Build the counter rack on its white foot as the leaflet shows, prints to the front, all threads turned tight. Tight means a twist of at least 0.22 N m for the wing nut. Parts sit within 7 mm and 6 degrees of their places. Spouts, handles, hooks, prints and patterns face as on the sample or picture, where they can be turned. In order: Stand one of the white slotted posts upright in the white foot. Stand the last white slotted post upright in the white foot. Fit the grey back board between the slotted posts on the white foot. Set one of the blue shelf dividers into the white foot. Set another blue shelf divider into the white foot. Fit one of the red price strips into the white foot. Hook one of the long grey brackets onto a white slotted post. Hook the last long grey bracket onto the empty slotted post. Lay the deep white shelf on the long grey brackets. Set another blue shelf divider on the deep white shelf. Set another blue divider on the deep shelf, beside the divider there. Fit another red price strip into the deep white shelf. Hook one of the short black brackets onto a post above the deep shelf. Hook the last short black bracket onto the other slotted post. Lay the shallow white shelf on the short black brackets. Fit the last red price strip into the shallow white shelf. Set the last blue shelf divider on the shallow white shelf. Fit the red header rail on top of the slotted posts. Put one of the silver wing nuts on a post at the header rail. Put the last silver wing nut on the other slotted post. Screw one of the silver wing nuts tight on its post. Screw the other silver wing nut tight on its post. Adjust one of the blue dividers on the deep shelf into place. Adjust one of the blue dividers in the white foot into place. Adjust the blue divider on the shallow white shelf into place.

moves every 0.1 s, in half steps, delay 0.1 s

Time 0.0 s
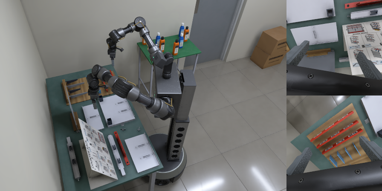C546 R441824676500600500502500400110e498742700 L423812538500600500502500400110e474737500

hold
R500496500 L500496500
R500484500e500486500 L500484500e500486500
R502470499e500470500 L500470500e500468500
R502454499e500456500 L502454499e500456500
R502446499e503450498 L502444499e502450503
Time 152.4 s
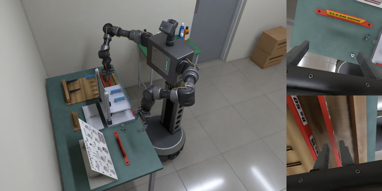C546 R425881678500600500593500537024e430774726 L502830502475595481459507591110e570743491

R500508500
hold
R500500500498500501476
hold
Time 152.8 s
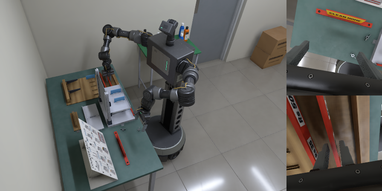C546 R425883677500600500593500537024e430776725 L502830502475595481459507591110e570743491

hold
hold
hold
hold
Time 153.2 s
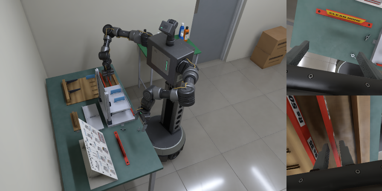C546 R425883677500600499593501537024e430776726 L502830502475595481459507591110e570743491

hold
hold
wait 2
R500480500
R500460500
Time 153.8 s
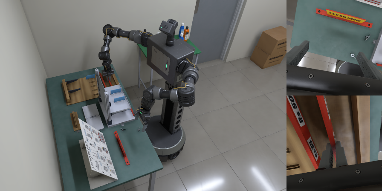C546 R425883677500600499593501537009e430776726 L502830501475595481459507591110e570743491

R502446499
R506446498
R526450485501496494500
R551456468496492488500e493478488
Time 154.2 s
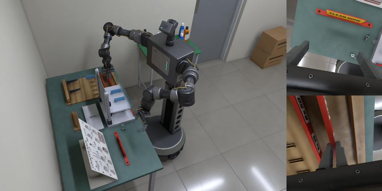C546 R425874677499600499593501537009e431772729 L502830502475595481459507591110e570743491

R575466447494488482500
R590476437491488479500
R594478429493486478500
R590474427492488481500
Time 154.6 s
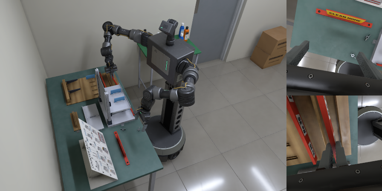C546 R439867668510599496590493544009e429769724 L502830502475595481459507591110e570743491

R584464422494490482500
R577456423495492487500e473484427
R566450418e472472413
R557446417e477464399
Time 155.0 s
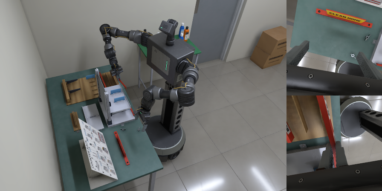C546 R455861653521597493585485551009e424768711 L502830502476595481459507591110e570743491

R548444412501502502500e480456386
R542446411502504506500
R536450406503506510500
R531452403504508515500
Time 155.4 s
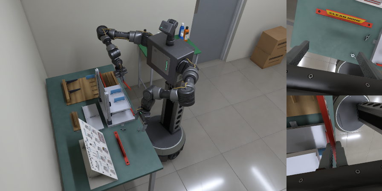C546 R465850636521598493585486550009e420760689 L502830502475595481459507591110e570742491

R526458401505510516500
R524464398506512518500
R519472394505512519500e552450358
R516480396505512519500e559464368
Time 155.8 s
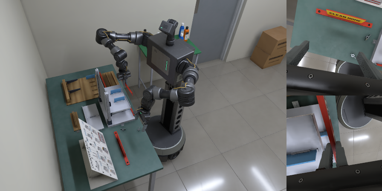C546 R471841614508600496590495543009e427747652 L502830501476595481459507591110e570743491

R506504417504508515500e546490400
R496528442503506510500
R487542470
R486542488
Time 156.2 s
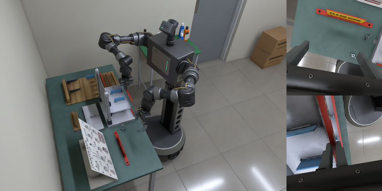C546 R472843598498600499593502538009e434748637 L502830501475595481459507591110e570742491

R490526497
hold
R500500500
hold
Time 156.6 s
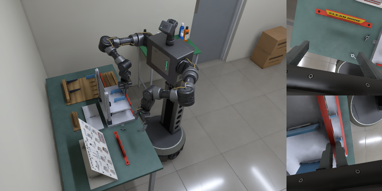C546 R471847597498600499593502538009e434751636 L502830502476595481459507591110e570742491

hold
R498502501
R494504499
R494508499
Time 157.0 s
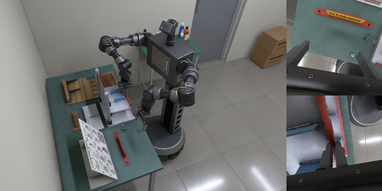C546 R471847597498600499593502538009e434751637 L502830501475595481459507591110e570742491

R497510500
R500512500
R500512500
R500512500
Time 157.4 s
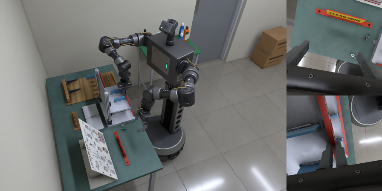C546 R470850597498600499593502538009e433754636 L502830501475595481459507591110e570742491

R500512500
R500514500
R500516500
R500516500
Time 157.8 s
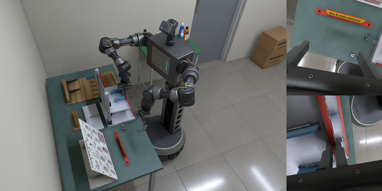C546 R470851597498600499593503538009e433755636 L502830502475595481459507591110e570742491

hold
hold
hold
hold
